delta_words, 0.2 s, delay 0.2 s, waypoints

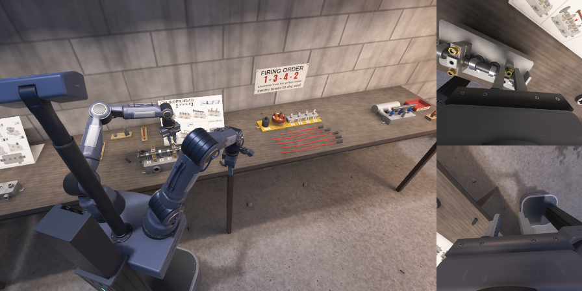R 51 852 745, 0 100 0, -27 0 -96, 40. L -290 896 1008, 0 100 0, 84 0 55, 19. Base. Camera 1037, -1 68 73, 100 2 0

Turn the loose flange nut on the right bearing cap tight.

R left 1 up 1 cw 1 L down 2 tipaway 0 close 19 B500500500
